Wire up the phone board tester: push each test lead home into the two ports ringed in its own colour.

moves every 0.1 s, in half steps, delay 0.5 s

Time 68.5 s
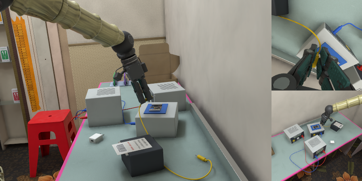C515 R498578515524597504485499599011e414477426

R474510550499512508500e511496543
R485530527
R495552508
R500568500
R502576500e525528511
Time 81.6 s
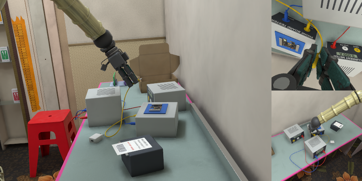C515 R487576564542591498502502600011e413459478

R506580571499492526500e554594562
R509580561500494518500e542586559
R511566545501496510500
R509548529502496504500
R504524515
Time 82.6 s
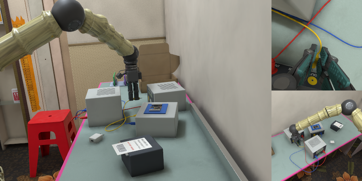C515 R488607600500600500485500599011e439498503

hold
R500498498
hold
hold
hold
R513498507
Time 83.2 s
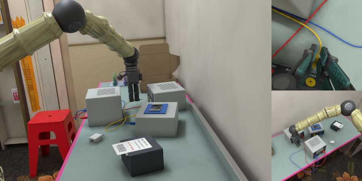C515 R488607600500600500485500599011e439498503

R525498513
R529498515
R525496513
R515496508
hold
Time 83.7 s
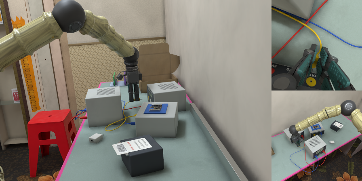C515 R489607600500600500485500599011e439499503

hold
hold
R504498498
R508500499e504508498
R512504501e506514503
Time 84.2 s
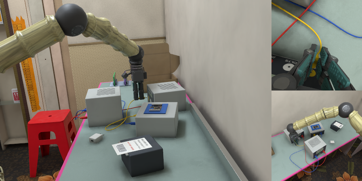C515 R495607603500600500485500599011e439502507

R514508502e505514507
R510504501e505510507
R506500501
R504500500
hold
hold
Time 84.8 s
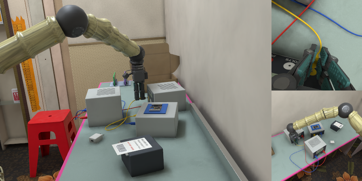C515 R497607603500600500485500599011e440504507

R508500501
R514498502
R518498502
R520498502
hold
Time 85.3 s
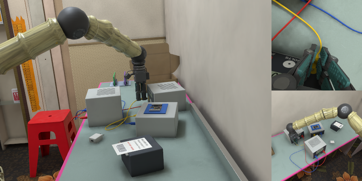C515 R498608603500600500485500599011e441504507

hold
hold
R502498498
R496498498
hold
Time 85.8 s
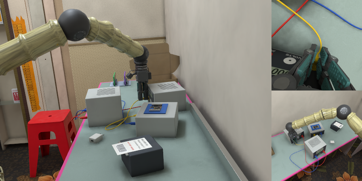C515 R500607603499600500485500599011e441506509

hold
R498498500498502500517
hold
R500498500
R498494500
R490476499
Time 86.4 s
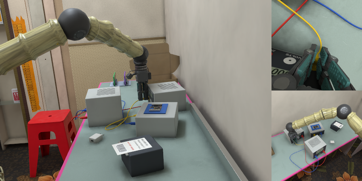C515 R500608603500600500485500599011e441505508

R480450498e492470485
R478422498e486458480
R482404498e480450482
R484396498e478448481
R478398498502500498518e476446477
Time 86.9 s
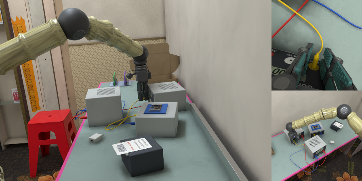C515 R500607603500600499486501599028e440504508

R471404489507500491500e469434456
R462410480510500483537e461422437
R455422471515500477500e456420423
R455440471517498476521e454426421
R463460474514498479500e461444435
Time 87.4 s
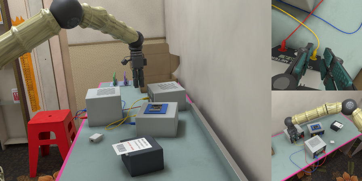C515 R495583602501600500486500599028e435490502

R474472483511500487500
R487486493505500494500
R496496498500500498500
hold
hold
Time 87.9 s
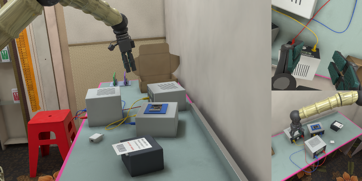C515 R484562596520597513484491598080e423470483

hold
hold
hold
hold
hold
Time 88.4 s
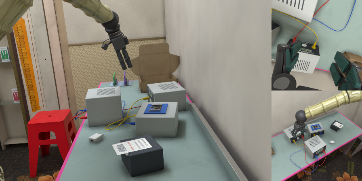C515 R481560594524596516484488598079e421467481

hold
hold
hold
hold
hold
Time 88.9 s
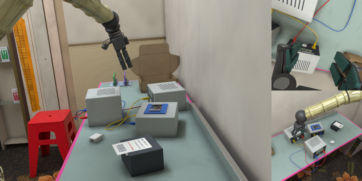C515 R481560594524596516484488598079e421467481

hold
hold
hold
hold
hold
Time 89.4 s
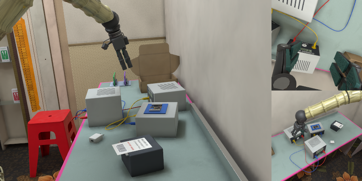C515 R481560594524596516484488598079e421467481

done
